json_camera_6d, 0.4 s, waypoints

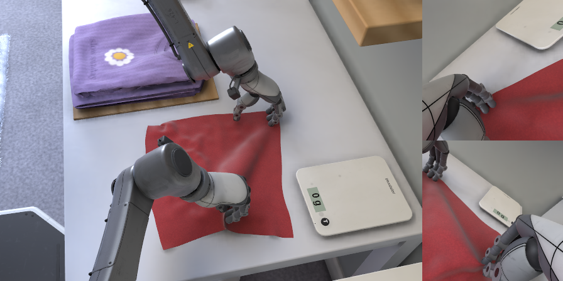R 31 139 905, 1 58 82, 99 -14 9, 0, tips 18 45 133, 25 57 136, 4 54 135, -11 52 132. L 108 -54 1087, -20 59 78, -97 -3 -23, 70, tips 12 -8 134, 25 -95 135, 7 -94 135, -12 -94 131. Base. Camera 868, 2 -59 -81
{"right": {"position": [0.031, 0.139, 0.905], "rotation": [-0.168, -0.803, 0.572, 0.986, -0.143, 0.089], "gripper": 0.000, "thumb": [0.018, 0.045, 0.133], "index": [0.025, 0.057, 0.136], "middle": [0.004, 0.054, 0.135], "ring": [-0.011, 0.052, 0.132]}, "left": {"position": [0.108, -0.054, 1.087], "rotation": [0.112, 0.806, -0.581, -0.974, -0.027, -0.225], "gripper": 0.070, "thumb": [0.012, -0.008, 0.134], "index": [0.025, -0.095, 0.135], "middle": [0.007, -0.094, 0.135], "ring": [-0.012, -0.094, 0.131]}, "base": [0.000, 0.000, 0.000]}

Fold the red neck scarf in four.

{"right": {"position": [0.031, 0.139, 0.905], "rotation": [-0.168, -0.803, 0.572, 0.986, -0.143, 0.089], "gripper": 0.000, "thumb": [0.023, 0.082, 0.112], "index": [0.019, 0.032, 0.124], "middle": [0.005, 0.043, 0.129], "ring": [-0.011, 0.052, 0.132]}, "left": {"position": [0.100, -0.064, 1.070], "rotation": [0.111, 0.807, -0.581, -0.976, -0.022, -0.217], "gripper": 0.041, "thumb": [0.014, -0.023, 0.134], "index": [0.025, -0.080, 0.135], "middle": [0.007, -0.081, 0.136], "ring": [-0.012, -0.081, 0.131]}, "base": [0.000, 0.000, 0.000]}
